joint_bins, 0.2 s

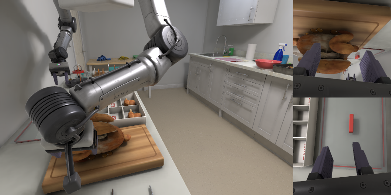R joints -54 40 -17 126 35 -22 144, 112 -202 167, 41 56 -72, 80 -59 0, 40. L joints 15 31 -26 75 64 -97 54, 397 285 124, -39 -41 -83, 67 -74 5, 76. Torso joints 766. Base. Camera 599 613 393, -80 -47 -36, -51 86 -1

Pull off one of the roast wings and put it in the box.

128 128 128 128 128 128 128 108 128 128 128 127 128 128 127 207 128 128 128 128
